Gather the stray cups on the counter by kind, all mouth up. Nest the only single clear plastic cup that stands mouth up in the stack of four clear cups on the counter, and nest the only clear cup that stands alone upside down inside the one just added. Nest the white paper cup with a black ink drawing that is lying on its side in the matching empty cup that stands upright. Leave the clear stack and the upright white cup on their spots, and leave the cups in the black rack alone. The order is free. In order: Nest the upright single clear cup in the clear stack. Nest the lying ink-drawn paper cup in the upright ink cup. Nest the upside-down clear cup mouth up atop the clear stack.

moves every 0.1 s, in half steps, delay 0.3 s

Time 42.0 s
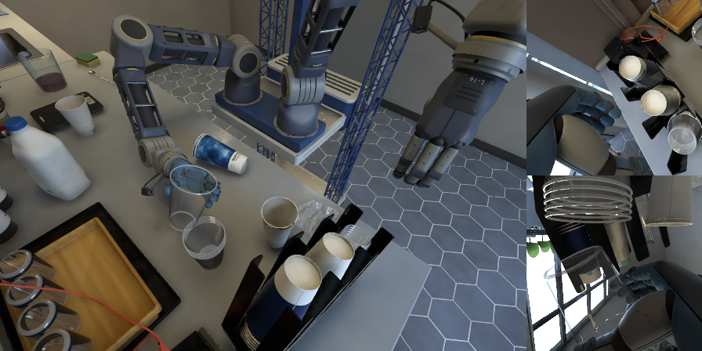C549 R472603318514450414594534495067t513498605i517576606m503578605r489580603e416576428 L556561307507599512556486582050t512492604i518429605m503429605r489429602e545522397

R512502485520500477500
R511502488517500482500
R508500493511500488500
R504498499504500494500
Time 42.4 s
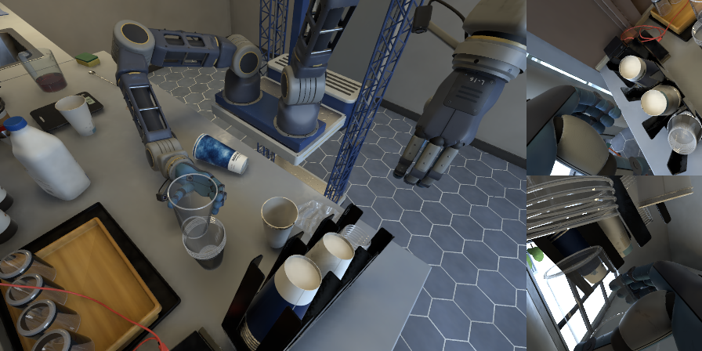C549 R475604314505464407599513500067t513498605i518577606m503578605r489580603e418578425 L556561307507599512556486582050t512492604i518429605m503429605r489429602e545522397

hold
hold
R502520506502500499500
R503542508504500501500
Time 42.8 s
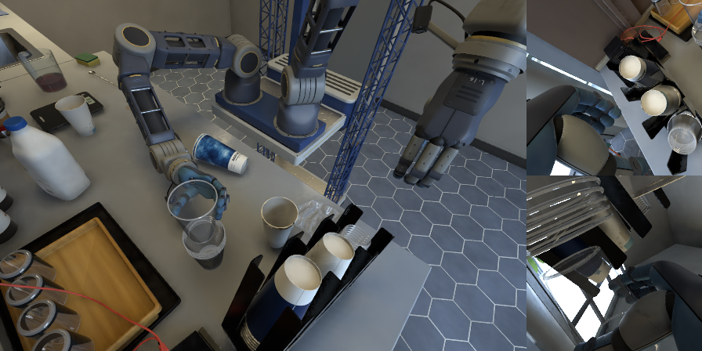C549 R476605312502472404600503501067t513498605i518576606m503578605r489580603e419579424 L556561307507599512556486582050t512492604i518429605m503429605r489429602e545522397

R502550506504500501500
R501546504504500501500e496532493
R501540504
R501532504
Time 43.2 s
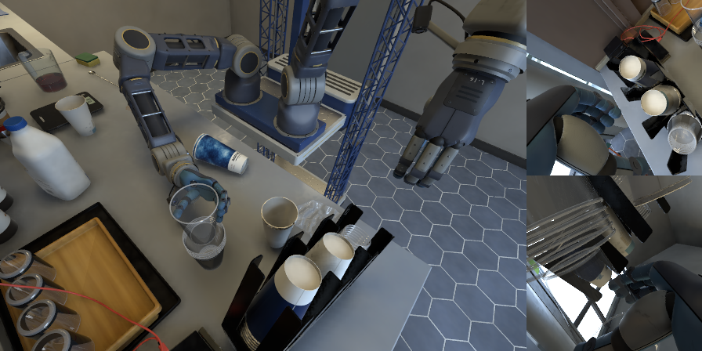C549 R476610312502474403600503501067t513498605i518576606m503578605r489580603e418582423 L556561307507599512556486582050t512492604i518429605m503429605r489429602e545522397

R501518502
hold
hold
hold
